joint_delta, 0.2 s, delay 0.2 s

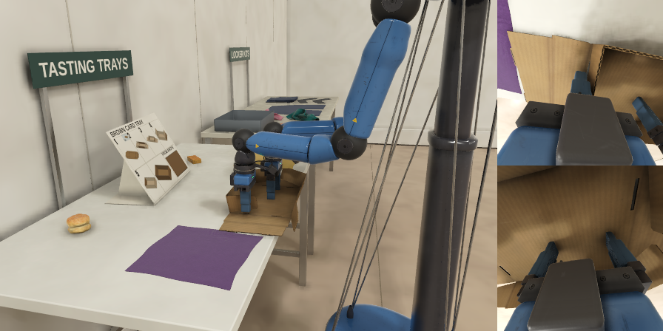R joints -23 7 84 0 -91 21, 446 -58 15, 0 0 -100, 5 -100 0, 94. L joints -8 9 84 0 -93 11, 487 156 30, 0 0 -100, 5 -100 0, 0. Torso joints 781. Base. Camera 114 1313 531, 28 -92 -28, -96 -29 -2

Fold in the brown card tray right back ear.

R501503476502519498501 L551475596499425449500 T499 B500500500
